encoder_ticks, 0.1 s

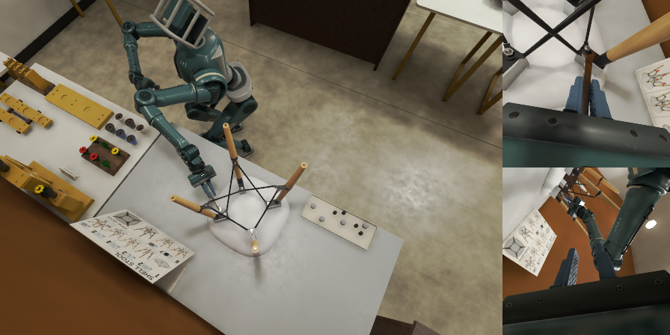R joints 87 32 -103 113 34 31 84, 331 112 906, -25 96 15, -76 -29 57, 28. L joints 112 4 95 113 96 34 -23, 220 696 862, -7 72 -69, 97 22 14, 12. Torso joints 182. Base. Camera 137 1137 2003, -10 -39 -91, -92 38 -6
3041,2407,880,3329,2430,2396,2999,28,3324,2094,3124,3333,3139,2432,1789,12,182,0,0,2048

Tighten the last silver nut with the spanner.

3041,2407,880,3329,2430,2396,2999,28,3324,2089,3125,3336,3138,2432,1791,0,182,0,0,2048
